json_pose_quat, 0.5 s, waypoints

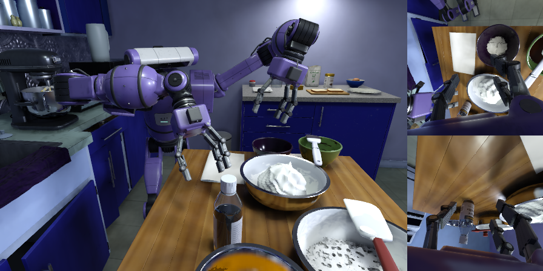R 724 121 1020, 60 21 -77, -25 97 8, 87. L 540 357 1110, -1 -34 -94, 2 94 -34, 80. Camera 1244 49 1316, -92 12 -36, 14 99 -2
{"right": {"position": [0.724, 0.121, 1.020], "rotation": [0.327, -0.105, 0.936, 0.078], "gripper": 0.087}, "left": {"position": [0.540, 0.357, 1.110], "rotation": [0.003, -0.013, -0.985, 0.174], "gripper": 0.080}}

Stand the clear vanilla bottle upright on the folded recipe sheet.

{"right": {"position": [0.781, 0.102, 1.041], "rotation": [0.452, -0.204, 0.862, 0.105], "gripper": 0.098}}
